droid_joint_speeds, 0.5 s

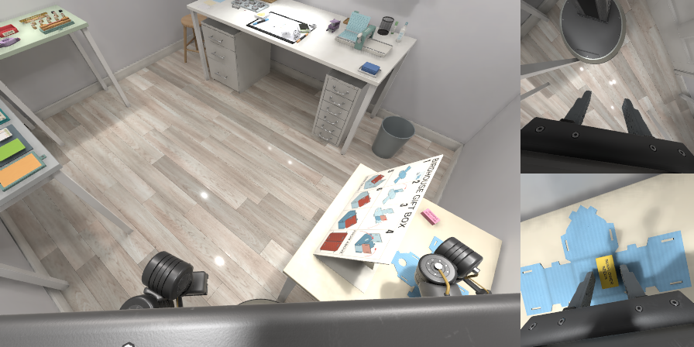R joints -15 16 14 93 52 -94 71, 217 -549 31, -22 -23 -95, -72 70 -1, 46. L joints -21 13 -27 130 3 -105 28, 228 179 116, 0 0 -100, -1 100 0, 56. Torso joints 945. Base. Camera 122 -2 829, 56 -2 -83, -4 -100 0

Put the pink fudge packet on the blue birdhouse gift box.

[0.21, -0.17, 0.40, 0.02, -0.62, 0.56, -0.73, 0.33, 0.00, 0.00, 0.00, 0.00, 0.00, 0.00, -0.01, 0.49, 0.000, 0.000, 0.000, 0.000]
